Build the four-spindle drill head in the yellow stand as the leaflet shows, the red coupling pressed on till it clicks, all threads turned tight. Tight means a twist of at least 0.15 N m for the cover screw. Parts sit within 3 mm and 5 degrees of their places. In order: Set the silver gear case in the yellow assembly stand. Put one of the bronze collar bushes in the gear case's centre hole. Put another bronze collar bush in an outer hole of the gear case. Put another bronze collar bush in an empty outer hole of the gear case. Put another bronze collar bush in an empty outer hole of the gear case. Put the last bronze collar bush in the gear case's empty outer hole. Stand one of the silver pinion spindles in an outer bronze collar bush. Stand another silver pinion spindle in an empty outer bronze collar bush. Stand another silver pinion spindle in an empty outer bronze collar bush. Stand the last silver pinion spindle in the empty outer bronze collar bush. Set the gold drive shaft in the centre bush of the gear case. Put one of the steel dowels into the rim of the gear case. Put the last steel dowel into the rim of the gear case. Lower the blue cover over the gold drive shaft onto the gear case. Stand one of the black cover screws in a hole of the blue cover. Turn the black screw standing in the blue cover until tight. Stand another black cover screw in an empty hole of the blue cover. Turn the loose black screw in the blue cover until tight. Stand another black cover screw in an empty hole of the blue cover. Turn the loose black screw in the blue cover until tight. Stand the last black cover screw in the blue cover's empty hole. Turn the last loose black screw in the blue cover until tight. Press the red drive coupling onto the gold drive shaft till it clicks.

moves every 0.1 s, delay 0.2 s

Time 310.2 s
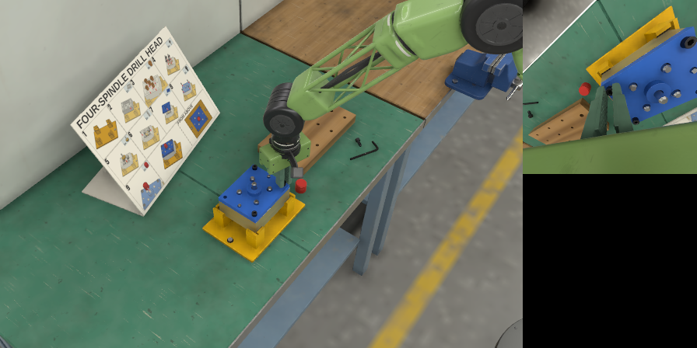C549 R512774479500600500415500447010e596633459

hold
R500500500500517500500
R500500500500534500500
R500500500500539500500
R500500500500539500500
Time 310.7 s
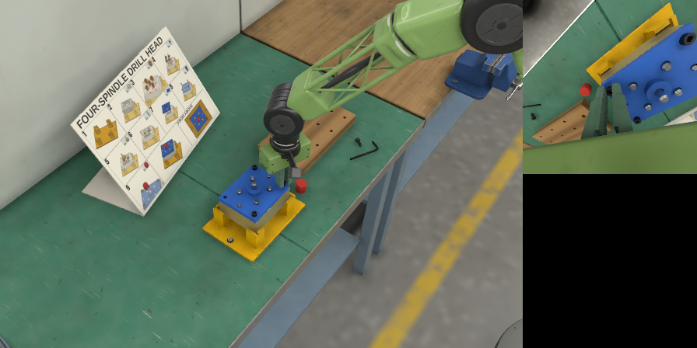C549 R512774479500600500410500456010e596633459

R500500500500539500500
R501500500500539500500
R501500500500539500500
R501500500500539500500
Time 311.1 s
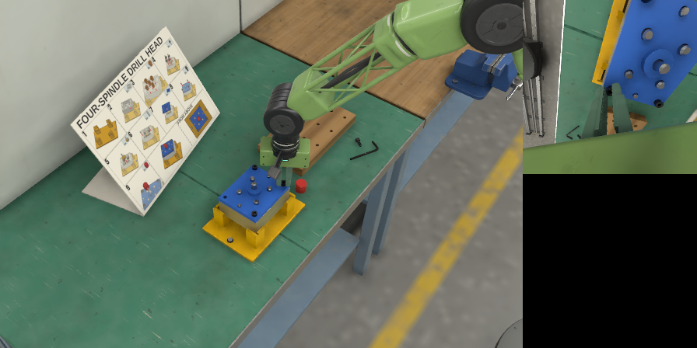C549 R512774479500600500403500522010e596633459

R501500500500539500500
R501500500500539500500
R501500500500539500500
R501500500500539500500
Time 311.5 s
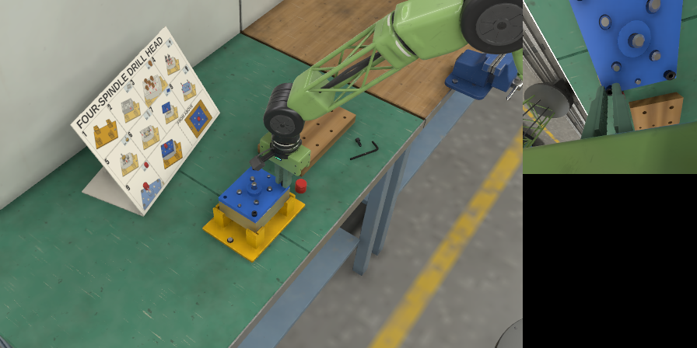C549 R512774479500600500432500574010e596633459

R501500500500540499500
R501500500500540499500
R501500500500539500500
R501500500500539500500
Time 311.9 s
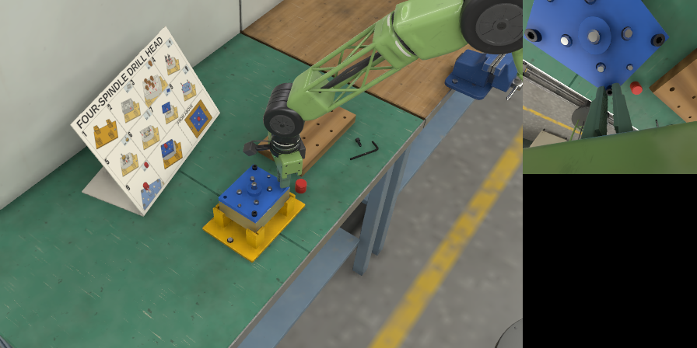C549 R512774479500600500479500598010e596633459

R501500499500539500500
R501500499500539500500
R501500499500539500500
R501500500500539500500
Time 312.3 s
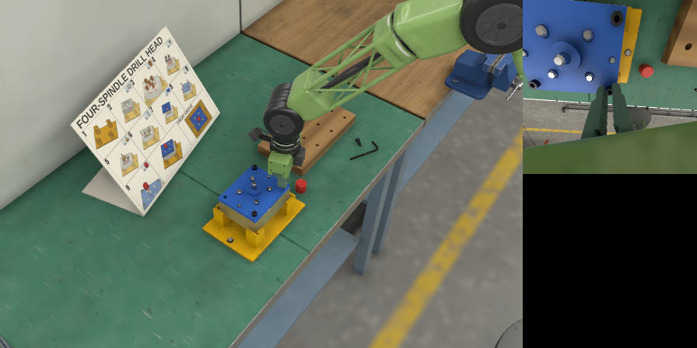C549 R512774479500600500545500589010e596633459

R501500499500539500500
R501500499500540500500
R501500499500540500500
R501500499500539500500
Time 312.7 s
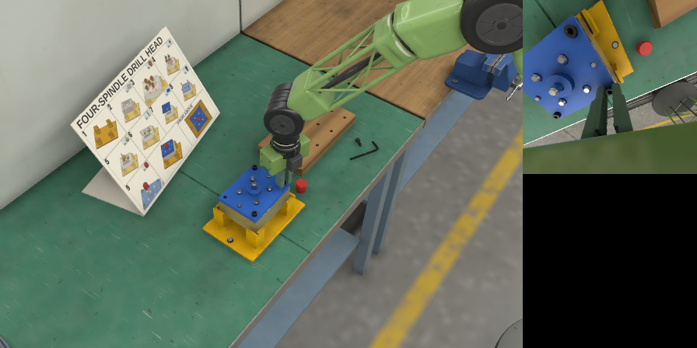C549 R512774479500600500588500548010e596633459

R501500499500539500500
R501500499500539500500
R501500499500539500500
R500500499500539500500
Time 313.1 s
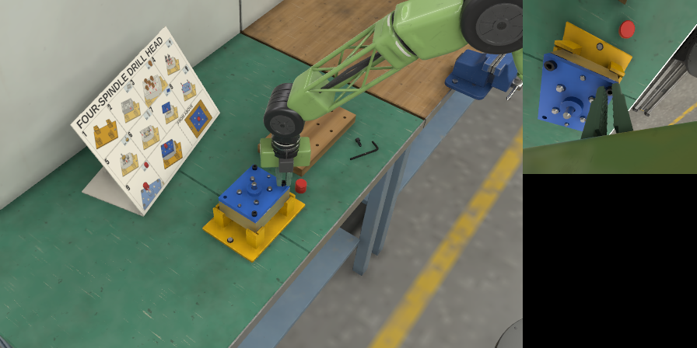C549 R512774479500600500599500489010e596633459

R500500499499539500500
R500500499499539500500
R500500499500539500500
R500500499500539500500
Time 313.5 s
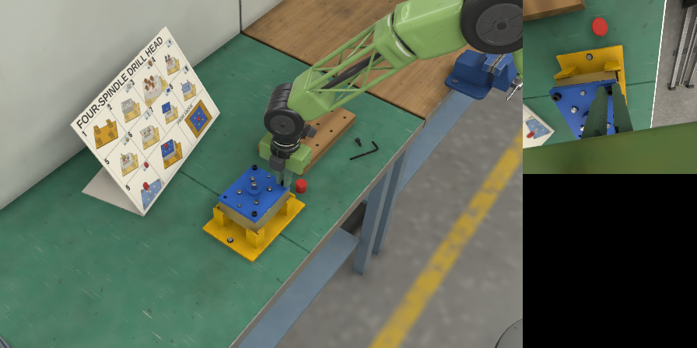C549 R512774479500600500580500441010e596633459

R500500499500539500500
R500500499500540500500
R500500499500538500510
R500500499500524500508
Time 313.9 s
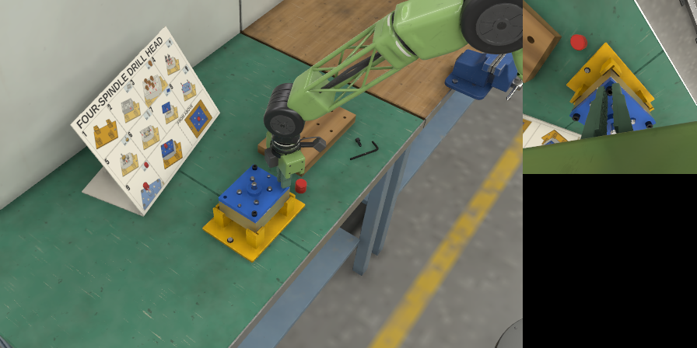C549 R513774479500600500525500403010e596633459

hold
R500500500500501500500
R500500501
hold
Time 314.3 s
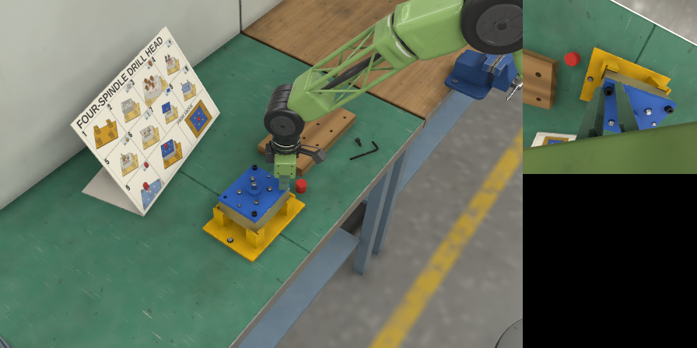C549 R512774479500600500496500400018e596633458

hold
hold
R500500500500483500500
R500500500500466500500
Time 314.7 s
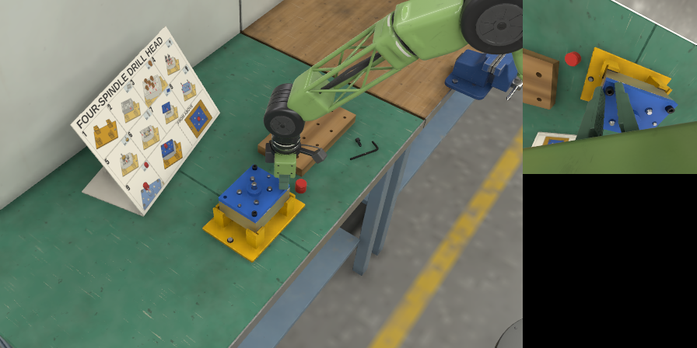C549 R513774479500600500496500400018e596633459

R500500500500461500500
R500500500500461500500
R500500500500461500500
R500500500500461500500
